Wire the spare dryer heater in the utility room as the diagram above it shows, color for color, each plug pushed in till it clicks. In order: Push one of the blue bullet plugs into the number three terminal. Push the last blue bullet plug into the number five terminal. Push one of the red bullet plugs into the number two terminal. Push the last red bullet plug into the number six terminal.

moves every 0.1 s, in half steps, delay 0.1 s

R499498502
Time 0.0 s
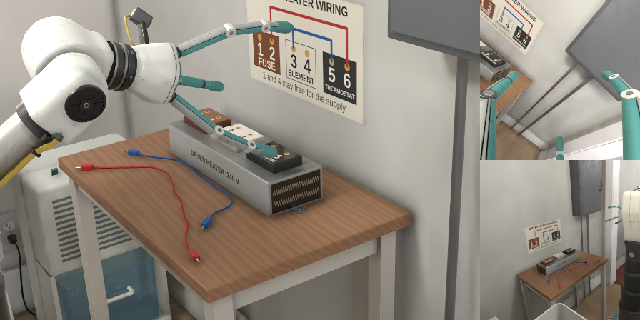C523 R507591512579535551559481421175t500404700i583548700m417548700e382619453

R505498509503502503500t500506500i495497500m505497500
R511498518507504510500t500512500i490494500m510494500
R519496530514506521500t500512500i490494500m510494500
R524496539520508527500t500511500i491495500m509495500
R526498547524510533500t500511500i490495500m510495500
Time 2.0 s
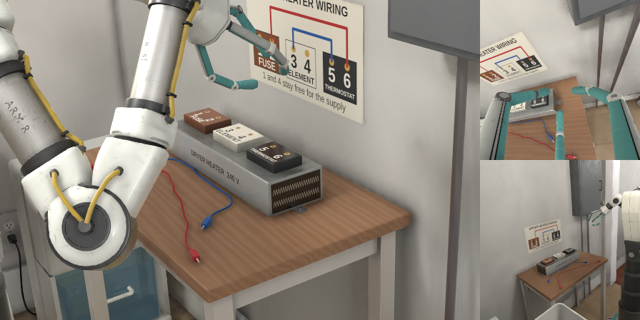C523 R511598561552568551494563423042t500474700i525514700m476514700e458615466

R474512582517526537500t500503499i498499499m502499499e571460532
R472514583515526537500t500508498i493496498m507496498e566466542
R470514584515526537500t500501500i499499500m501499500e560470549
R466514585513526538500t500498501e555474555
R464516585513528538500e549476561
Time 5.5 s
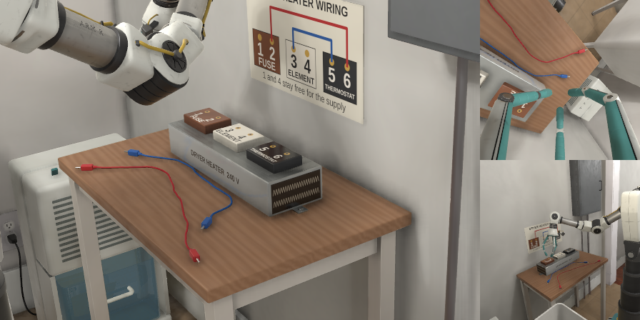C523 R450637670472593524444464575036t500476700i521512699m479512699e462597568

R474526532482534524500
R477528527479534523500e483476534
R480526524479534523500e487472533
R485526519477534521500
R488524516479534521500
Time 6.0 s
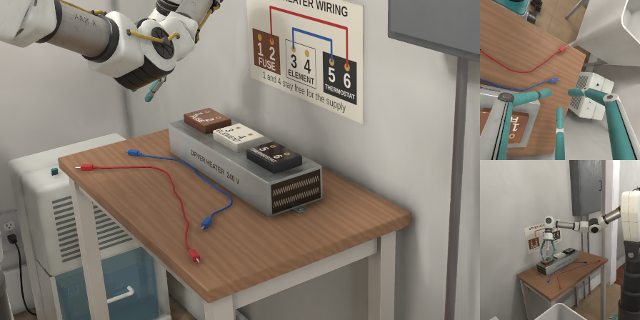C523 R445643676461590518472470591036t500476700i521512699m479512699e458592576

R488522510480530516500
R491518507483524513500
R495512504488516510500
hold
hold
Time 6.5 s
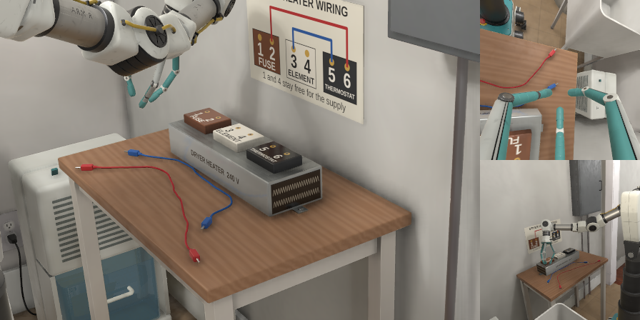C523 R443647677455588514491480597036t500476700i521512699m479512699e455588580

hold
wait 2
R496498499
R496496499
hold
hold
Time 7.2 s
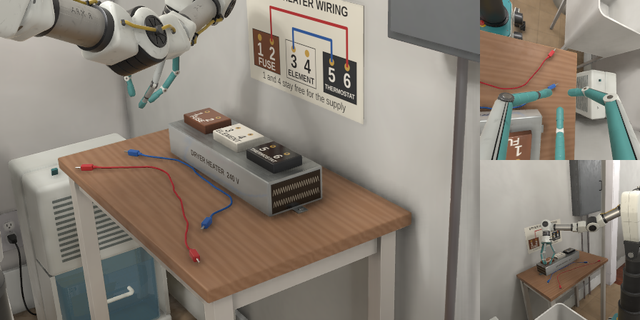C523 R443647677455588514491480597036t500476700i521512699m479512699e455589579

hold
R498500499
R496510499e508502500
R496526499e516512499
R498544499e520524498
R498558499e520532498
R498558501e516536499
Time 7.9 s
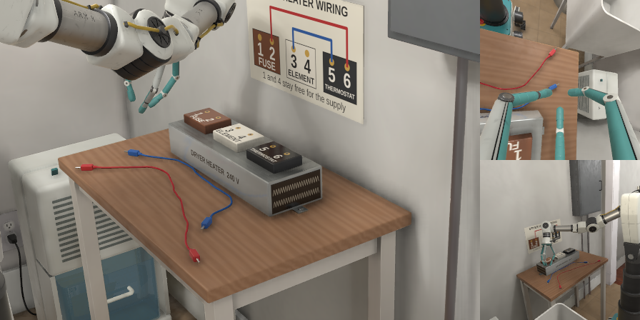C523 R443651677455588514491480598036t500476700i521512699m479512699e457591579

R498554501e516538499
R498548499e516540499
R498546499e516540499
R496540499e519536501
R498526501e521528500
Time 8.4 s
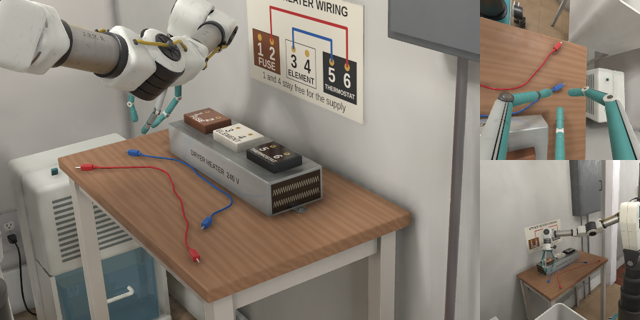C523 R443665677455588514491480597036t500476700i521512699m479512699e462602578

R498508501e517510501
hold
hold
hold
hold
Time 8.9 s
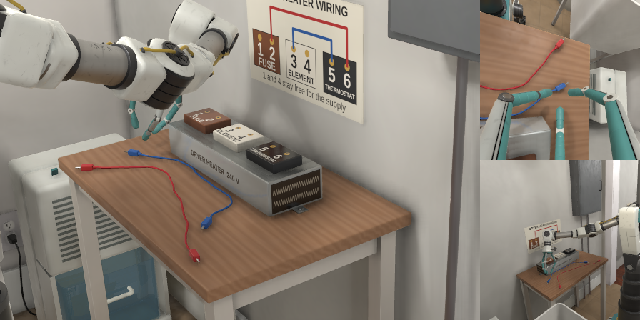C523 R443667678455588514491479597036t500476700i521512699m479512699e465603578

R480528504
R465552508500498500500
R457564508
R463554509501498502500
R473542506
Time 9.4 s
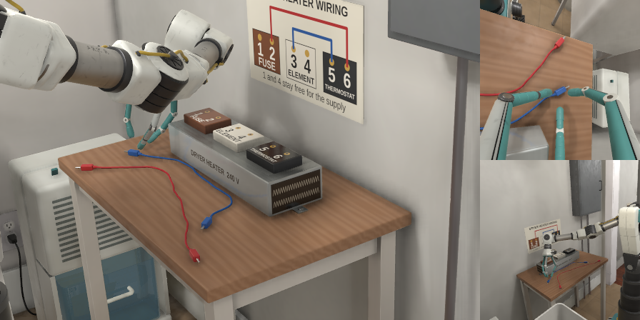C523 R438674679455588514490479597036t500476700i521512699m479512699e461605579

R480528504
hold
R494508500
R496508499t500499500m498500501
hold
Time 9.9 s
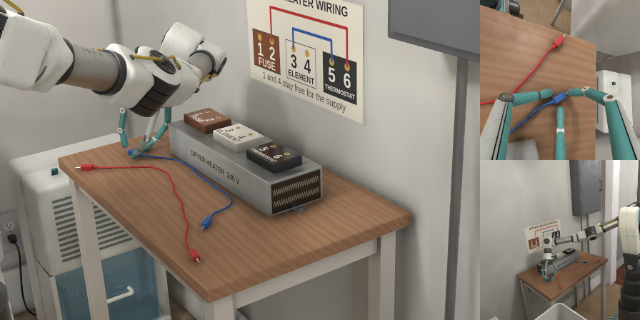C523 R435679679454588514490479597035t500477699i521512699m481513699e458607581

Rm497500501
Rt500501500i498499500m499498501
Rt500504500i496498500m502497501
hold
Rt500503501i496498500m502497501
Rt500503501i496498500m502497501
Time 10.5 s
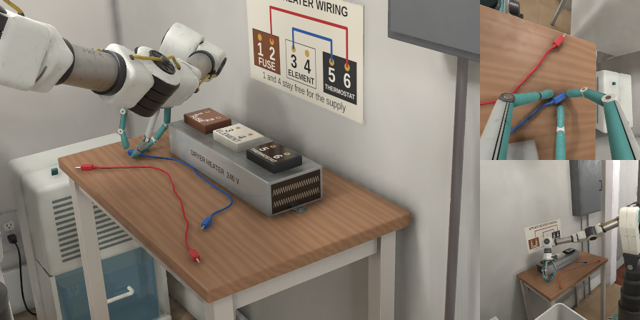C523 R435679679454588514490479597027t500480699i518510699m484511699e458607581

Rt500503501i496498500m502497501
Rt500504500i496498500m503497500
Rt500504500i496497500m503497500
Rt500504500i496497500m503497500
Rt500500501i496497500m503497500
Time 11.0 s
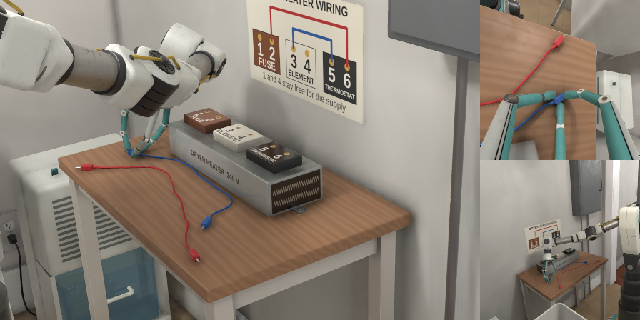C523 R435679679454588514490479597017t500485699i513508700m488508699e458607581

Rt500499500i495497500m499500500
Rm499500500
R498504499499500498500i494497499
Ri494496499
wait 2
Ri494497499
hold
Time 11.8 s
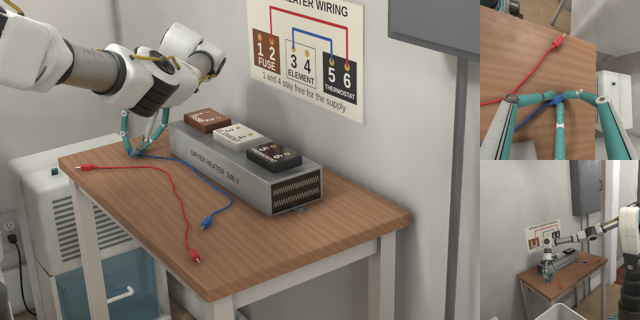C523 R434679679454588514490479597013t500486699i511506700m490506699e458607581

hold
Rt500503499i494496498m504497499
Rt500508497i488493495m510494496
Rt500512495i482490492m516491493
R499502498t500511496
R501490498499500498500m514491494
R503476497501498496500
R505454495507494488500i482491493
R507438490513488480500t500505499i489496496m510494496
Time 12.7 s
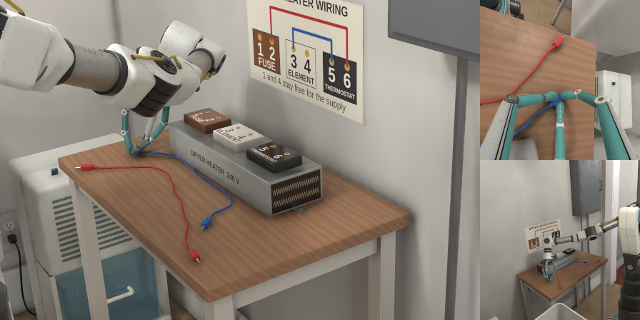C523 R435676679456589514488478597010t500488698i509504699m490506699e460607579

R513426482517484472500i490497496
R524422474518482468500
R532424468517480466500t500506498
R541428463517478464500
R549434461514478463500
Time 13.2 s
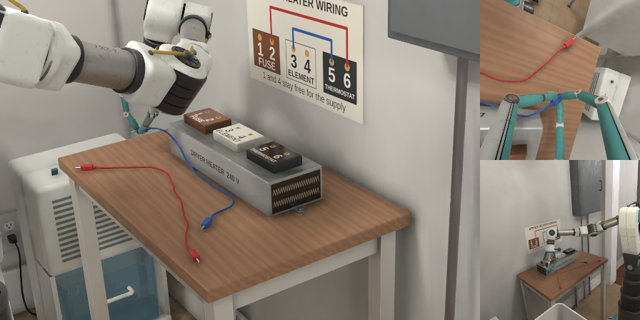C523 R442661674476594522469471590010t500487698i509504699m490506699e473603570

R556440457512478463500
R560446454510478464500
R565450452510478462500
R567458452509478460500
R569464451507478460500i489497496m511493496
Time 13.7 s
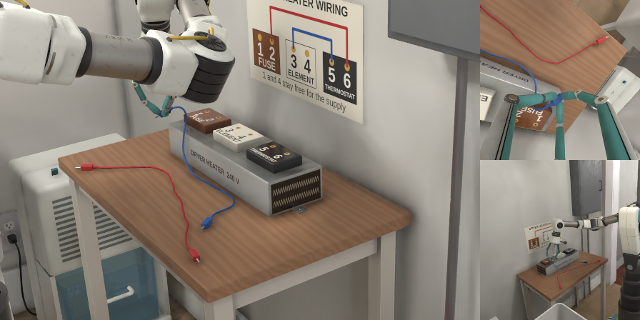C523 R458649665499596529446475581010t500487698i509504699m490506699e485595560

R570470453506478461500
R572476454503478460500
R571480457501478460500
R568486460501480458500
R565490465499480459500
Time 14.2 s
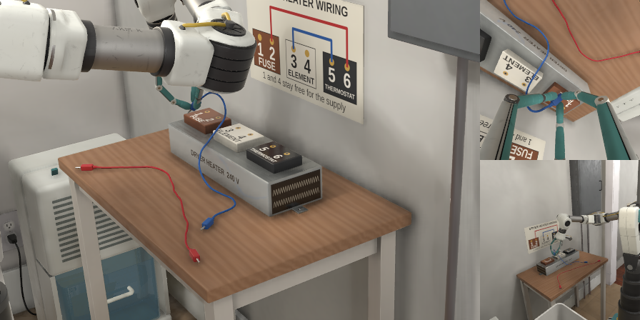C523 R476644655522591534429491569010t500487698i508504699m489506699e494587548

R562498468499480459500
R557504475496482457500
R551510481494482458500
R541512490495484460500i489498496
R532514495494486464500
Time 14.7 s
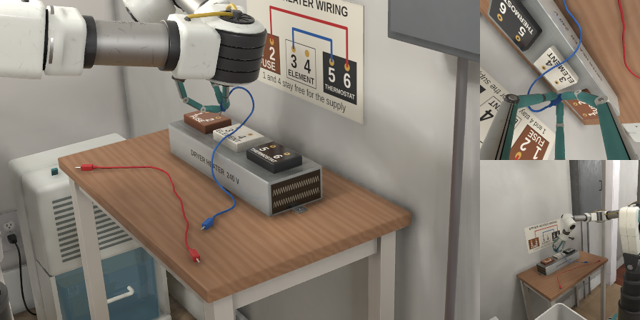C523 R489644650543583537421514559010t500487698i508505699m489506699e497584543

R521516500496488470500
R513512502495492476500
R505506505
R501502502
R498500501499500498500
